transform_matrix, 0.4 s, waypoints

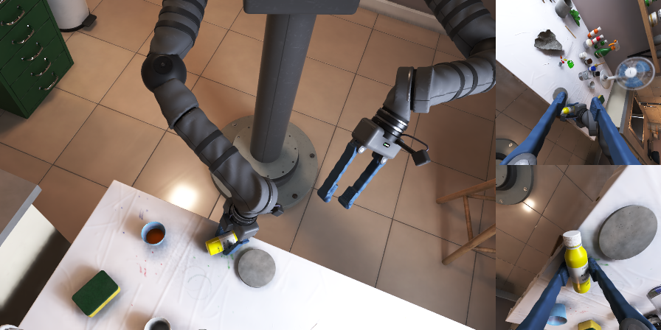R 653 -220 770, 10 -24 -97, 93 37 0, 36. L 667 -1 1077, 54 -50 -67, 2 -79 61, 51. Camera 1005 -249 1837, -48 8 -88, 6 100 6
right matrix: -0.354 0.930 0.096 0.653 0.899 0.366 -0.239 -0.220 -0.258 0.001 -0.966 0.770; gripper: 0.036
left matrix: 0.838 0.024 0.545 0.667 0.349 -0.791 -0.503 -0.001 0.419 0.612 -0.671 1.077; gripper: 0.051

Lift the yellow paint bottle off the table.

right matrix: -0.353 0.930 0.100 0.653 0.900 0.367 -0.235 -0.220 -0.256 0.007 -0.967 0.810; gripper: 0.026
left matrix: 0.871 0.038 0.489 0.668 0.314 -0.810 -0.496 -0.023 0.377 0.586 -0.717 1.068
